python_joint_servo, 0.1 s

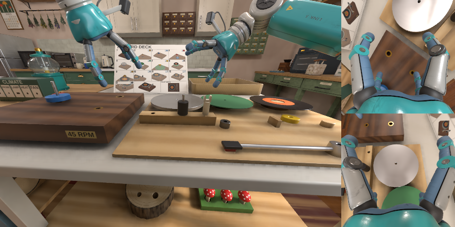R joints 60 50 -29 89 -81 75 -79, 558 -162 143, 18 73 -66, 56 -63 -54, 126, tips 0 -90 112, 88 0 113, 0 90 112, -89 0 112. L joints 74 38 -41 104 -114 93 -44, 527 85 148, 39 -29 -87, -43 -90 10, 123, tips 0 68 123, 67 0 124, 0 -68 123, -67 0 123. Torso joints 349. Base. Head -8 23. Camera 170 -13 155, 91 -13 -39, -15 -99 0
right.servo_j([1.039, 0.864, -0.515, 1.549, -1.417, 1.300, -1.382])
right.gripper.move(0.126)
right.move_thumb(0.000, -0.090, 0.112)
right.move_index(0.088, 0.000, 0.113)
right.move_middle(0.000, 0.090, 0.112)
right.move_ring(-0.089, 0.000, 0.112)
left.servo_j([1.287, 0.667, -0.718, 1.809, -1.987, 1.622, -0.775])
left.gripper.move(0.123)
left.move_thumb(0.000, 0.068, 0.123)
left.move_index(0.067, 0.000, 0.124)
left.move_middle(0.000, -0.068, 0.123)
left.move_ring(-0.067, 0.000, 0.123)
torso.move(0.349)
base.move(0.000, 0.000, 0.000)
head.move(-0.146, 0.405)

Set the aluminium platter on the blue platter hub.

right.servo_j([1.018, 0.820, -0.492, 1.490, -1.364, 1.297, -1.506])
right.move_thumb(0.000, -0.090, 0.111)
right.move_index(0.090, 0.000, 0.111)
right.move_middle(0.000, 0.091, 0.111)
right.move_ring(-0.090, 0.000, 0.111)
left.servo_j([1.287, 0.544, -0.696, 1.646, -1.933, 1.538, -0.881])
left.move_thumb(0.000, 0.069, 0.124)
left.move_index(0.068, 0.000, 0.124)
left.move_middle(0.000, -0.067, 0.123)
left.move_ring(-0.068, 0.000, 0.123)
head.move(-0.145, 0.405)
